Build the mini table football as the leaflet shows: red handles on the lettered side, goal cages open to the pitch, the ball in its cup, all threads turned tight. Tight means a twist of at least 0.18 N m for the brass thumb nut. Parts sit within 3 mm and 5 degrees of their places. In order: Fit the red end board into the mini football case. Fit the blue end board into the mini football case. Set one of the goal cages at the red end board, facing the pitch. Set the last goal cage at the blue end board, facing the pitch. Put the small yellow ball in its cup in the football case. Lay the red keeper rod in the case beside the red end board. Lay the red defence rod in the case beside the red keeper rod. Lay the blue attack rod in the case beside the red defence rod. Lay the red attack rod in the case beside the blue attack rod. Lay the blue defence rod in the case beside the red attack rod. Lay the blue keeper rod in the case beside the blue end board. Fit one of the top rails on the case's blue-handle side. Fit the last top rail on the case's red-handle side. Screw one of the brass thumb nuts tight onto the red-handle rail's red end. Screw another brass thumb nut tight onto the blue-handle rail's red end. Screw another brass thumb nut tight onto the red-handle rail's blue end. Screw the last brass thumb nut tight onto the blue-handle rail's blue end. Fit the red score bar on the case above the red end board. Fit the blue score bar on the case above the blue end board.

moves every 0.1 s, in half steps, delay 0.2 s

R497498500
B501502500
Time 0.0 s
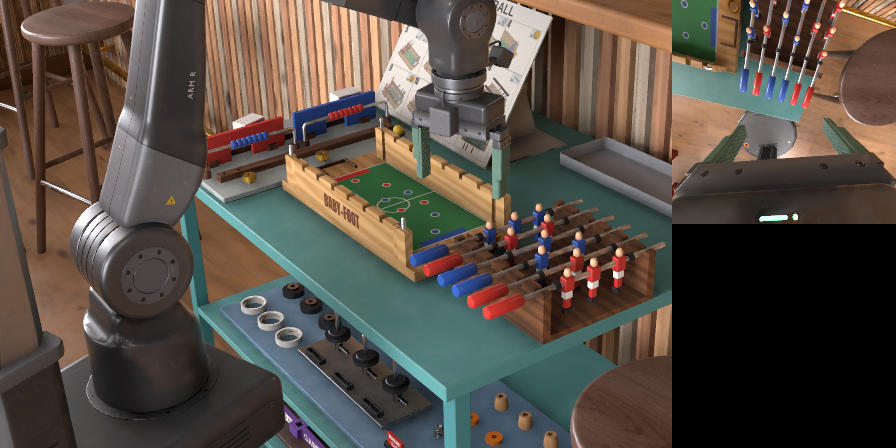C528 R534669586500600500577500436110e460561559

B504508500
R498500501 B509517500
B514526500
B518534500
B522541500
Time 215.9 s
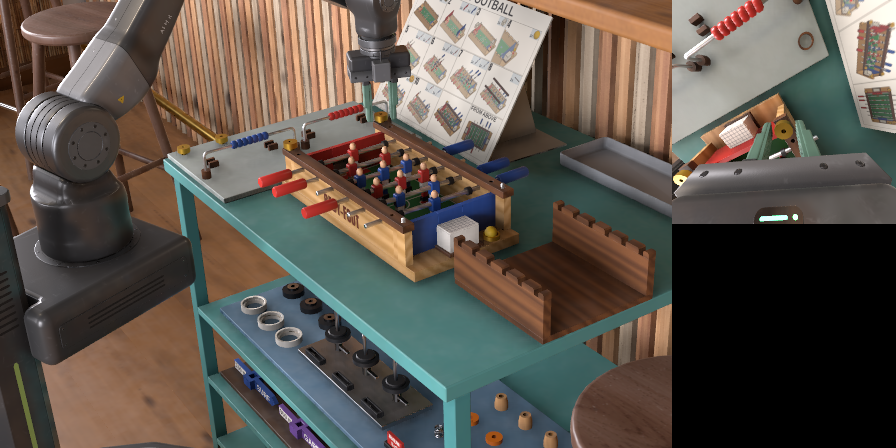C528 R511704735500600501597500524033e448591694

R499498498500380500500
R499498498499380498500
R499498498499380498500
R497498500500380500500
R499498498500388500467
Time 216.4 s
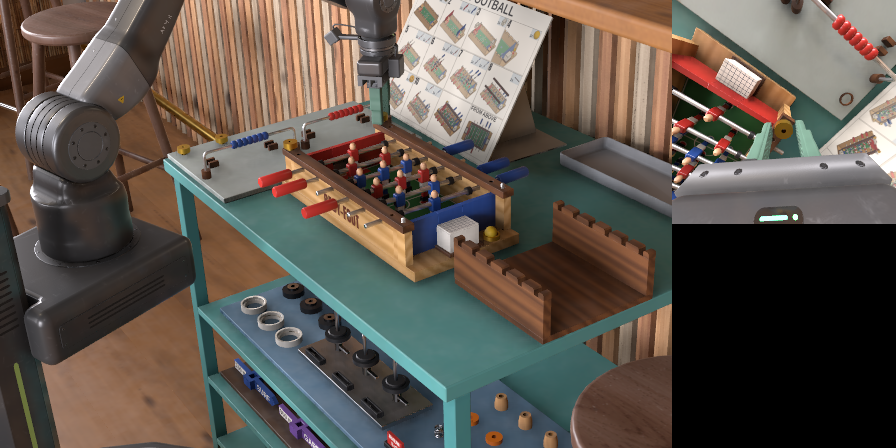C528 R511704735500600500521500598033e447591695

R499498498500428500500
hold
hold
hold
hold
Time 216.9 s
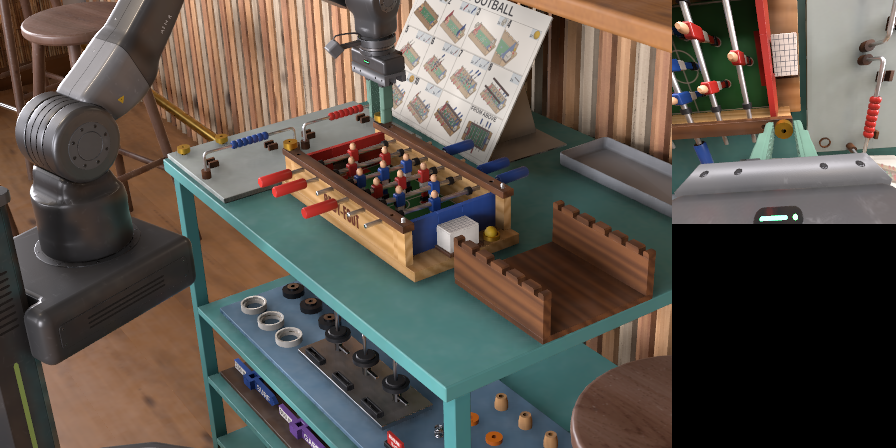C528 R511704735500600500447500585025e447591694

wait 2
R498498501500550500500
R498500501500598500500
R498500501500618500500
R498498501502620499500
R498500501502622499500
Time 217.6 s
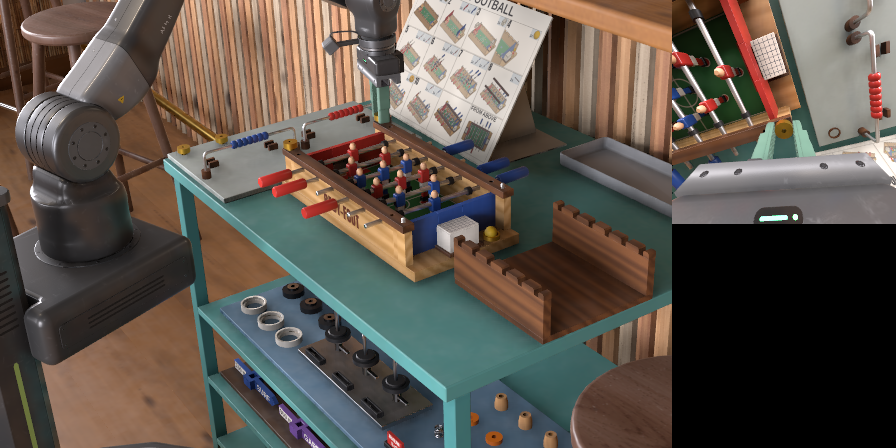C528 R511704735500600500480500598025e448591695

R498500501500622500500
R498500501502620499500
R498500501502620499500
R498500501503622500500
R498500501503622500500
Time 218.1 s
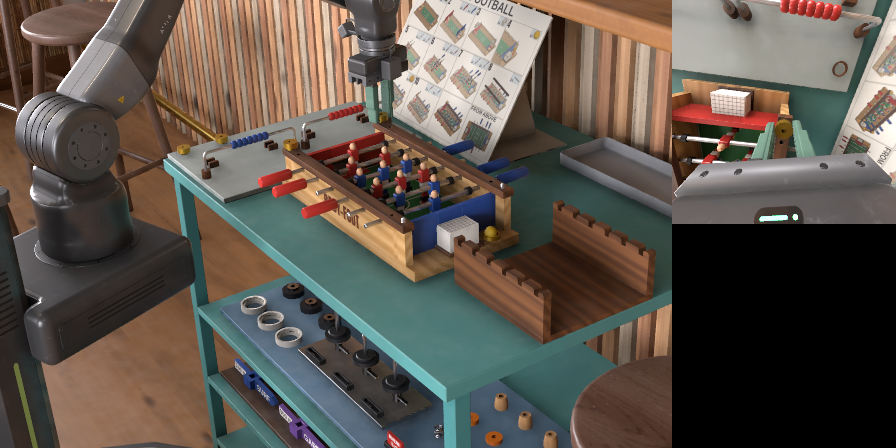C528 R511704735501600500586500552025e447591695

R498500501502620499500
R498498501500620500500
R498498501500620500500
R498498501502622499500
R498500501502622499500
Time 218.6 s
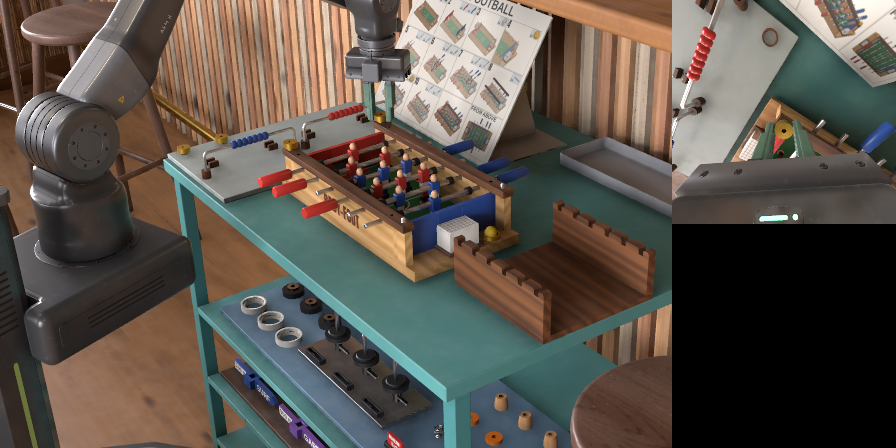C528 R511704735500600500589500455025e448591695

R498500501502620499500
R498498501502620499500
R498498501502622499500
R498498501502622499500
R498498501502620499500
